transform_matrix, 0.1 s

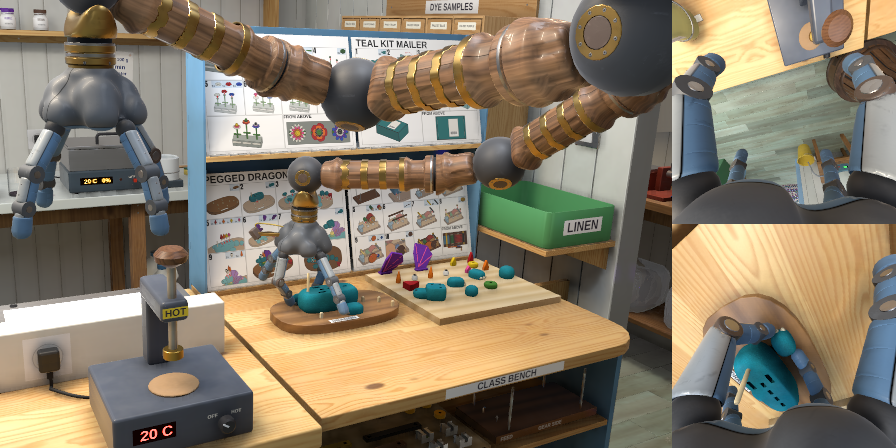R 820 -226 902, 1 1 -100, -22 -98 -1, 41, tips 0 -31 179, 136 0 165, 0 30 178, -137 0 165. L 675 450 1257, 0 0 -100, 0 -100 0, 195, tips 0 110 179, 110 0 179, 0 -110 179, -110 0 179. Base. Camera -66 1056 1490, 51 -82 -26, -84 -54 4
right matrix: 0.975 -0.222 0.010 0.820 -0.222 -0.975 0.009 -0.226 0.008 -0.011 -1.000 0.902; gripper: 0.041; thumb: 0.000 -0.031 0.179; index: 0.136 0.000 0.165; middle: 0.000 0.030 0.178; ring: -0.137 0.000 0.165
left matrix: 1.000 0.000 -0.002 0.675 0.000 -1.000 0.001 0.450 -0.002 -0.001 -1.000 1.257; gripper: 0.195; thumb: 0.000 0.110 0.179; index: 0.110 0.000 0.179; middle: 0.000 -0.110 0.179; ring: -0.110 0.000 0.179
base: 0.000 0.000 0.000

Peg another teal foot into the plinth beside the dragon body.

right matrix: 0.975 -0.222 0.010 0.820 -0.222 -0.975 0.009 -0.227 0.008 -0.011 -1.000 0.901; gripper: 0.049; thumb: 0.000 -0.036 0.179; index: 0.139 0.000 0.163; middle: 0.000 0.035 0.178; ring: -0.139 0.000 0.164
left matrix: 1.000 -0.001 -0.002 0.676 -0.001 -1.000 0.001 0.449 -0.002 -0.001 -1.000 1.257
